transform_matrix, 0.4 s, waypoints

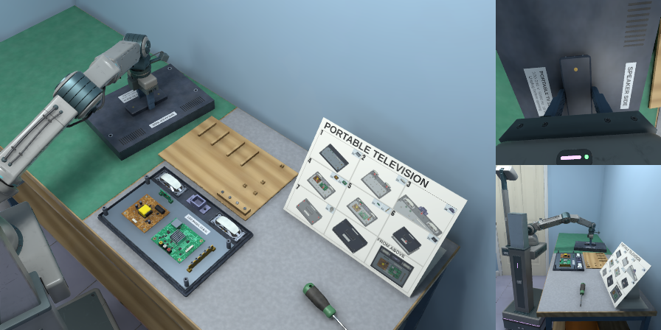R 388 -594 55, 0 0 -100, -99 -14 0, 50. Base. Camera -960 -157 1286, 56 -35 -75, -53 -85 -1
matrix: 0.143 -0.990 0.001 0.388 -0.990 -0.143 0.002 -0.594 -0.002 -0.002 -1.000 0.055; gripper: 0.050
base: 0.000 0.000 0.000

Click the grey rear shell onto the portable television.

matrix: 0.143 -0.990 0.002 0.388 -0.990 -0.143 0.002 -0.594 -0.002 -0.002 -1.000 0.066; gripper: 0.039
